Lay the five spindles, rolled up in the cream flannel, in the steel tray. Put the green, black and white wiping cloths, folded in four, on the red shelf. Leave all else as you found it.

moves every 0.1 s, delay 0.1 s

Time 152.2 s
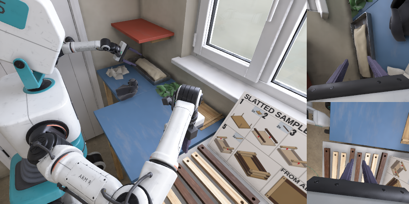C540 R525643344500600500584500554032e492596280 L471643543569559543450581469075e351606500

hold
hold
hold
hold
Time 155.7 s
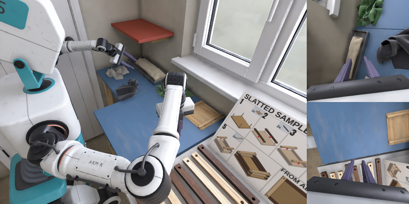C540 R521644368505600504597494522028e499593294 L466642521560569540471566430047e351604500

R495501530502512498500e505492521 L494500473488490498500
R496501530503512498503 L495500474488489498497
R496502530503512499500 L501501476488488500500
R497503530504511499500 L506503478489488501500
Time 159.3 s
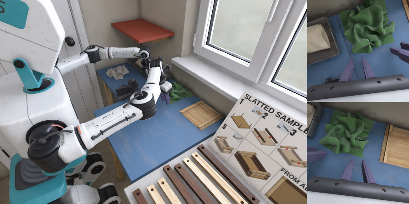C540 R519669453523595519563500422030e491601366 L498669485514599506536500407027e413607484

R509506508 L512506504499504501500
R512503510 L515502505
R513502510500500499495 L517501505
R512501510 L517500506501500499500
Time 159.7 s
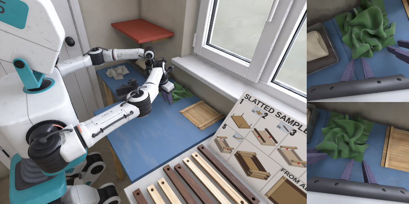C540 R523671457523595518562500421033e487604371 L503672487513599504532499405028e419608479

R510500508 L513500505
R506500505501500500506 L508500503
R503500503
hold
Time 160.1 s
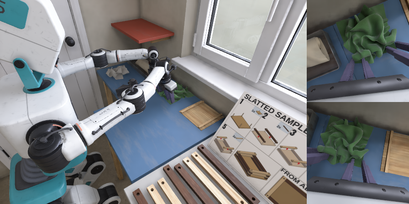C540 R527672459524595519561500421028e481606377 L508672489514599504532500405028e425608472

L500500501
hold
hold
hold
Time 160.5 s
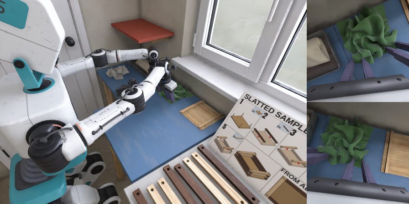C540 R527672460524595519561500421028e481606378 L508672489514599505532500405028e425608472

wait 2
R500501500
R501502500 L500501500
R501503500 L501502500
R500503501 L501502500
R500503501
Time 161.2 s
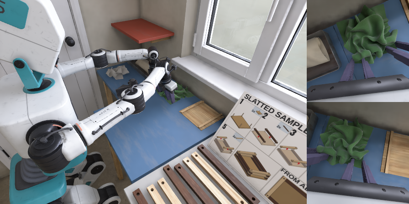C540 R527672460524595519561500421029e481606378 L508672489514599505532500405028e425608472

R501502501 L500501500
R501502500 L500502500
hold
hold
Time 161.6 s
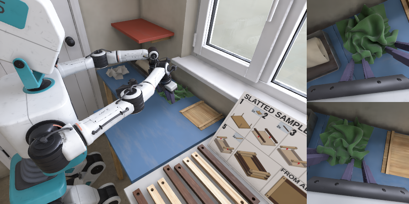C540 R527673460524595519561500421029e480607379 L508673489514599505532500405028e425608471

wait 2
L500502500
R501503500 L500503500
hold
R499503499 L499502500
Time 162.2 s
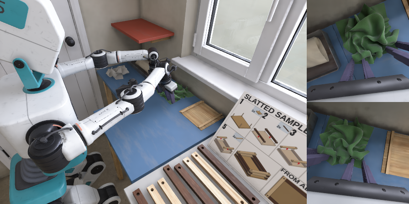C540 R527673460524595519561500421029e480607379 L508673489514599505532500405028e425608472

R498503497499500501500 L497503499500500501500
R496504494498500502500 L494503498499500502500
R494505492497500503500 L491503497499500502500
R493505490497500504500 L490503496499500502500
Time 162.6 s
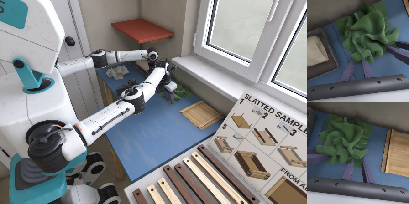C540 R526673459523596518561500421029e481607378 L507673489513599504532500405028e424608473

R493506490497500504497 L489504496499500503500
R493506489497500504490 L489504496499500503500
R492506489496499504490 L489504496499500503500
R492507489496500504490 L489504497499500503500
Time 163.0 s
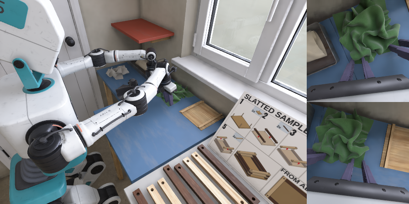C540 R524673455518597515562500421028e484606375 L502674487510599503531500405028e421609476

R492507489497500504508 L489504496499500503500
R492507489496500504500 L488504496499500503500
R492507489496500504500 L489504496499500503500
R492506489496500504500 L489504496499500503500
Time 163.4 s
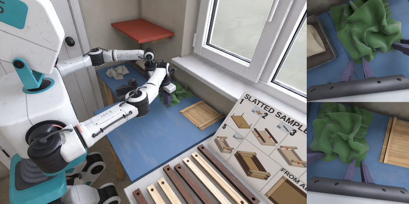C540 R521673451514599510562500421027e485606373 L498674485507600502532500405028e419609479

R492506488496500504500 L489504496499500503500
R492506489497500504500 L489504496499500503500
R492505489497500504500 L489504496499500503500
R492505489496500504500 L488505496499500503500
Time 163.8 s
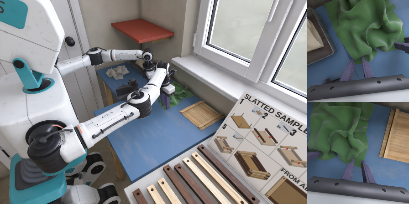C540 R518674446509599507562500421027e487605371 L494674483504600501531500405028e416609481

R492505490496499504500 L488504496499500503500
R493505491497499504500 L490504497
R495504492 L493504498500500502500
R497504495498500501500 L495504498
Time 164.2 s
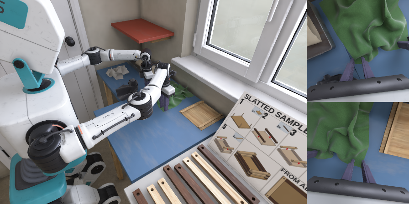C540 R515674443504600503562500422027e489605370 L490674482502600500531500405028e414609483

hold
R499504499
hold
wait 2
R499504499499500501496 L499504500500500501495
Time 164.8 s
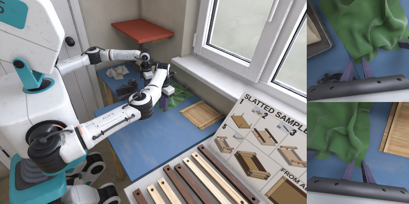C540 R514674442503600502562500422028e489605369 L489674481501600500532500405028e413609484

L498504500
R498504499500500500490 L497504499500501501490
R498504498500500500490 L497505499500501501490
R499505498499500500497 L498505499500500501490
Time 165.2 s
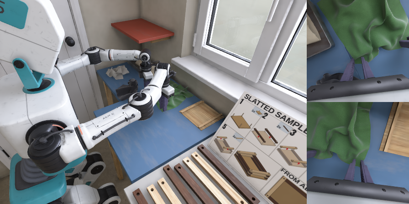C540 R514674442503600503562500421018e489605369 L489674481501600500531500405018e413609484

L498504500500500501497
R499504499499500500496 L498505500500500501492
R498504498 L498505499
R498505498500500500497 L498505499500500501497
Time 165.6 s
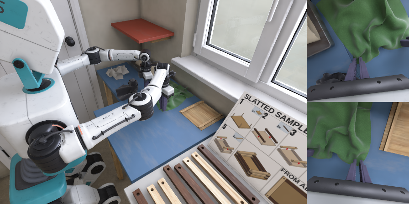C540 R514674442503600502562500421012e489605369 L488674481500600500531500405011e413609484

L497505500
R499505499499500501497 L497504500499500501497
R498504498 L497505500
hold
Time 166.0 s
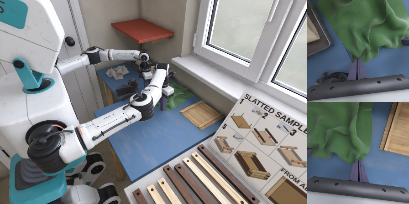C540 R513674441503600502562500421002e490605368 L488674480500600500531500405001e413609484

R499504499500500500500 L497505499
R499505499
hold
R499504499 L499504500
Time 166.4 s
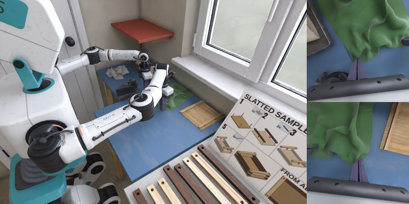C540 R513674441503600502562500421002e490605367 L487674480500600500531500405001e412609485

hold
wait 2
R497498494500501500500 L496499496501499499500
R494492488500502499500 L492492492502498498500
R491484484501502498500 L490484488503497496500
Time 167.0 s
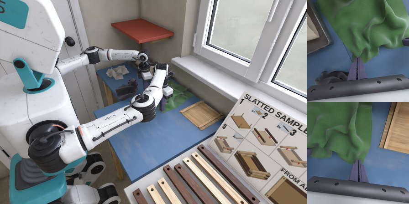C540 R512674440503600502561500421001e491605366 L487674480501600500531500405001e411609485

R489479480502502498495 L489479485503497496500
R489479477502503498500 L487480482502496497500
R489481476501503498500 L486481480501496497500
R489482476501502498500 L486482480500497497500
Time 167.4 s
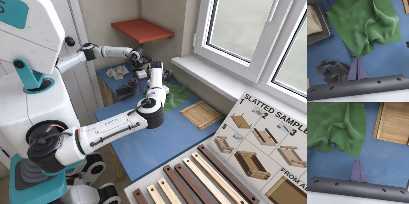C540 R507665430508600505558500418000e498599353 L481665472507600505537502407001e405606489

R488482476501501499500 L486482480500497498500
R489482475501502499500 L486482479501496499500
R489482475501502498500 L487482479501496498500
R491486480 L489486483500497498500
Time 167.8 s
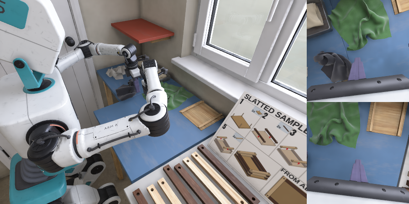C540 R503657419511599507556500417000e502594341 L475657463511599507542502409000e402602491

R495493491
L499500499500500501500
hold
hold
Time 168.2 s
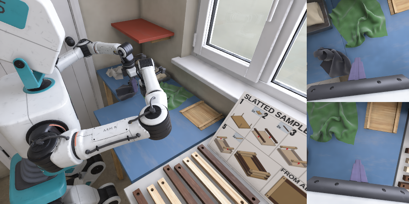C540 R501654416512599507555500417000e502592336 L473654460512599508544502410000e401600492

R501500502499496500514 L500500502500505501507
R502500504499491500512 L500500504500509501509
R504500506499488500500 L500500505500513501500
R505501508498485501519 L500500506501517502514
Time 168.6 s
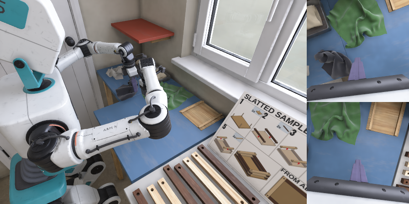C540 R501654417511599507562499422000e502592337 L473654461511599507535503406000e401600492

R505501508498484501500 L500501507501518502500
R505501508498484500514 L500501507501518502505
R504500508498484500500 L499500507500517502500
R505500507498484500509 L499500507500517503505
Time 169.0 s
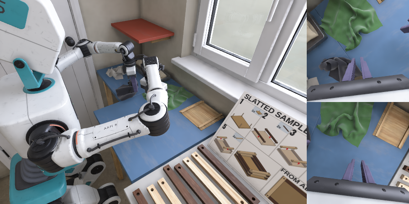C540 R504654421508599506579497439026e501593341 L473654464510599505508505400019e400601492

R505501507498484501500 L500500507501518503500
R505501508498484501507 L500500506501518502505
R505500508498484500500 L500500506501518502500
R504500508498485500508 L500500507500518502506
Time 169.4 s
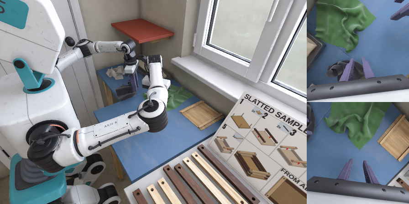C540 R506654424506600505592497461040e500594345 L473654467507600504482505402029e400601492

R505501508498485500500 L500500507500517502500
R505501508498484500500 L500501508501517502500
R506503508499484500500 L502504508501518502500
R507506509499485501500 L505507508500518502500
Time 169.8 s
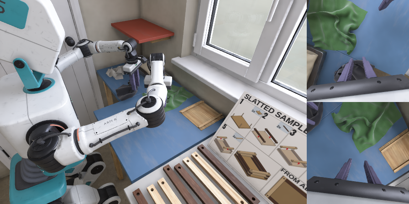C540 R508654427505600503599496484048e498595350 L473654470505600503456505410035e400601492

R508509510499485501500 L508509509500518502500
R509511511499485501505 L509510510500518501504
R509511511499485501500 L509510510500517501500
R509510510499485500500 L508510510500517501500
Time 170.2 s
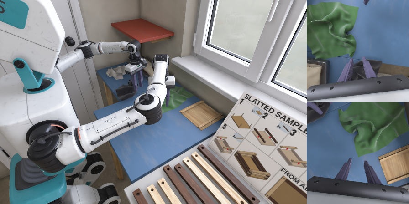C540 R511658432502600502600498507048e496597356 L476658474503600501433503426035e402603491

R509510510499485500500 L509511509500518501500
R509511511500485500497 L509511509500518501497
R509511511500485501500 L509510510500518501500
R509510510499485501500 L508509510500517501500
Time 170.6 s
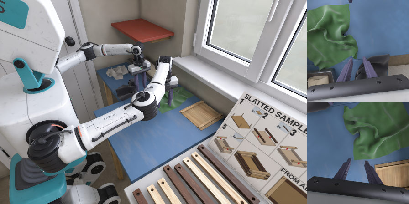C540 R515663436501600501596499530053e493600363 L480663478501600500416501446039e405605490

R506507508499488500507 L507508508500513501500
R504505505500493499500 L505505505500509500500
R502502502500497500500 L502502502
R501500501500499500500
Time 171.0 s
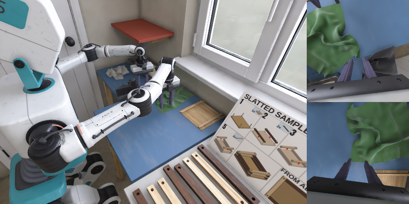C540 R518666439500600500590500543050e488602370 L482666481500600500407500462036e408606488

R500500501 L500500500500500500500
L500500500
R500500500
hold
hold
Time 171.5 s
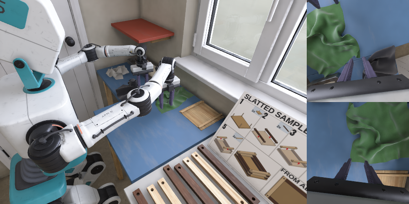C540 R518666439500600500590500544050e487602371 L482666481500600500407500462036e408606488

R500504500 L500504500500500500503
R500508501 L499509500
R500513501 L499513501
R499514501 L499514501
R500511500 L499512501500500500494
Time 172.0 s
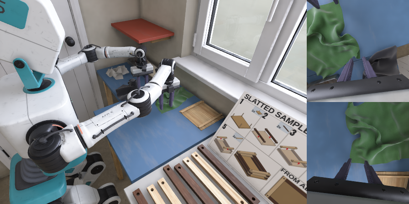C540 R518669440500600500590500544050e487604371 L482669481500600500407500462039e407608488

R500507500 L499508501
R500504500
L500501500500500500505
hold
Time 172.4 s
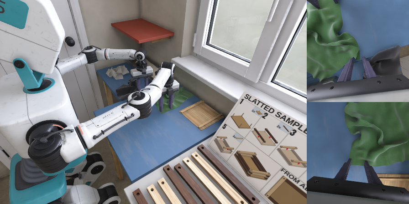C540 R517673440500600500590500544050e488606371 L482673482500600500407500462036e407610488

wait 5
R500501500 L500501500
R500502500 L500502500
R500503500 L500503500
R500504500
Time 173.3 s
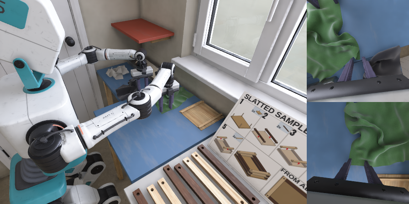C540 R517673440500600500590500544050e488606371 L482673482500600500407500462034e407610488

R500504500 L500502500
R500504500
L500502500
hold
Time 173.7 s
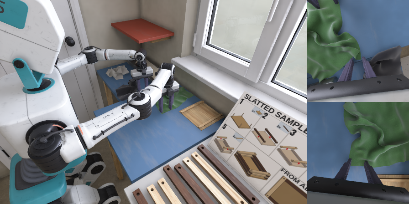C540 R518674440500600500590500544050e488606371 L482674482500600500407500462034e407610488

hold
R500505500500499500493 L500503500500500501495
hold
R500504500 L500504500
L500504500500500500505
hold
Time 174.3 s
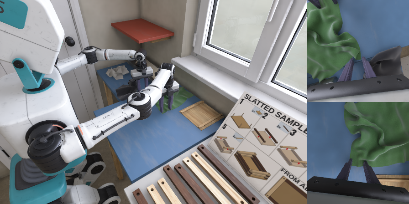C540 R517674440500600500590500544044e488606371 L482674482500600500407500462034e407610488

R500505500
R500505500500500500496 L499504499500500501497
R500504499
hold
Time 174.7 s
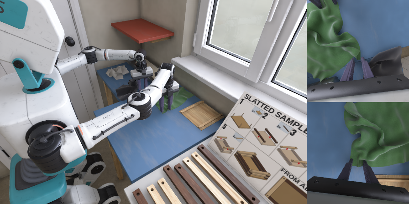C540 R517674440500600500590500544040e488606371 L482674482501600501407501462026e407610489

L500505499
R500505500499500500494 L500505499499500502496
hold
L499504498
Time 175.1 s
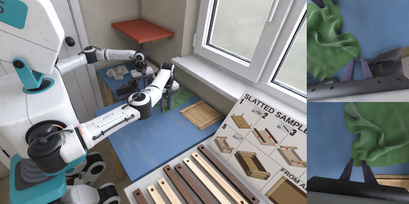C540 R517674440500600500590500544034e488606371 L482674482501600501407501462022e407610488

hold
R500504499500500500495 L499505499500500501496
L500505499
L499504499
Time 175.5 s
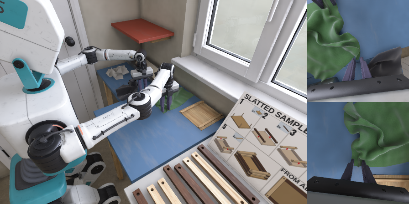C540 R517674440500600500590500544029e488606370 L482674481501600500408501462019e407610488

R500505500
R500505499500500500495 L500504499499500501497
hold
L500505499
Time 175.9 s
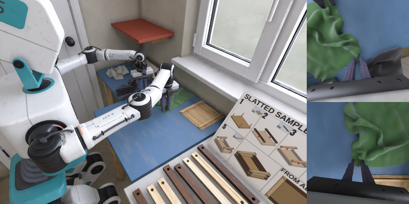C540 R517674440501600501590499544024e489606370 L482674481501600500408501462016e407610488

L500505499500501501500
R500504499499500501495 L500504498500501501496
R500505499
hold
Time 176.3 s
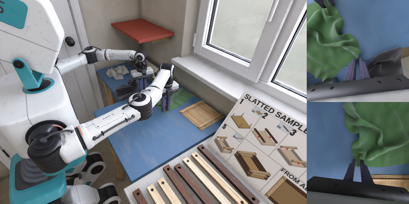C540 R517674439500600500590500544019e488606370 L482674481501600500407501462013e407610488

L500505499
R500505499500500500494 L500505499500500501497
L500505498
hold
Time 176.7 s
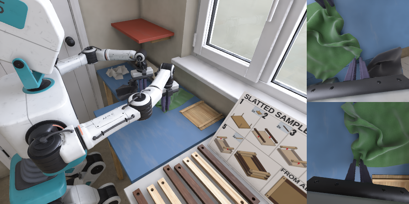C540 R517674439500600500590500544014e489606370 L482674481501600500407501462012e407610488

hold
R500505499499500500495 L500505499499500501496
L500505498
hold
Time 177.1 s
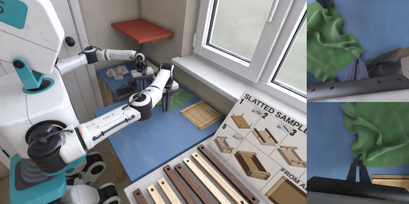C540 R517674439500600501590499544010e489606370 L482674481501600500407501462009e407610488

hold
R500505499500500501497 L500505498500500501497
R499505499500500501497
hold
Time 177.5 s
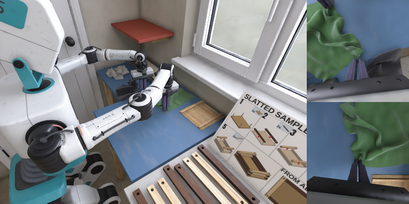C540 R517674439500600501590499544005e489606369 L482674480500600500408501462008e408610488

R500505499499500500500 L500505498
R500505499499500500495
hold
hold
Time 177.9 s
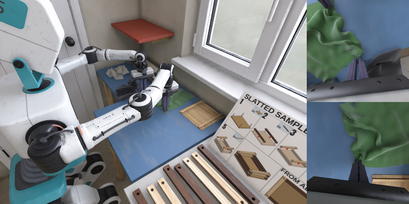C540 R517674439501600501590499544002e489606369 L482674480500600501408500462008e408610488

R499506499 L500505498
hold
hold
R500505499
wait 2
R499506499 L500504499
hold
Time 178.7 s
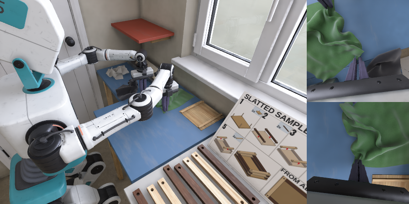C540 R517674439501600501590499544002e489606369 L482674480500600501408500462008e408610488

L500505499
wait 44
R499502498 L500501498
R499498497499501501500 L500498497
R498492495499501501500 L499494496
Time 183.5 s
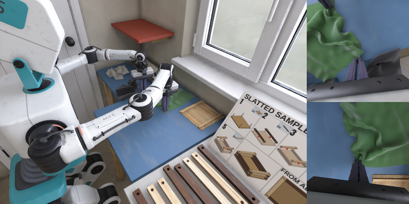C540 R516674439501600500590499544002e489606369 L482673480500600500407500462007e408610488

R496488494499500501500 L497490495
R495487492 L496488494
R495488490 L496488493499501500495
R495488490 L495489493
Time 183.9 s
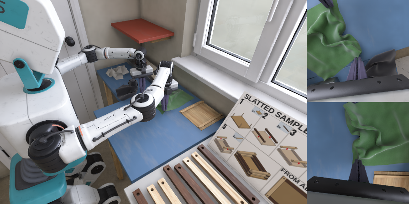C540 R515669436500600499590501544002e491604366 L481669477500600500407500462003e407608488

R495489491 L495489493500500500500
R495489491 L496489493
R495489490 L496488493
R495489490 L495488494
